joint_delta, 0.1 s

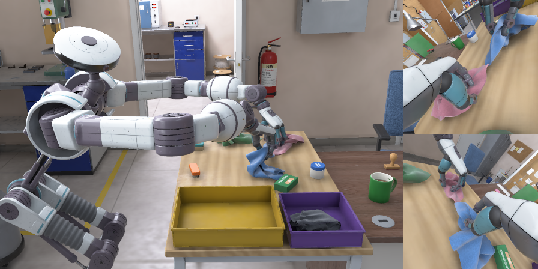R joints 135 33 -104 99 64 -48 50, 837 21 62, 8 4 -100, 87 49 9, 0, tips 35 64 147, 28 85 156, 6 56 152. L joints 114 47 -77 80 91 -55 -17, 903 232 20, 3 -1 -100, -70 72 -3, 24, tips 24 -38 152, 30 -83 154, 7 -82 152. Torso joints 281. Base. Camera 621 -1490 757, -3 93 -37, 100 2 -3

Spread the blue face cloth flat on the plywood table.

R500501500501499500500500t489509496i500477492m501496497 L489494493483499501491508t497506501i499497500m500497502 T499 B500500500
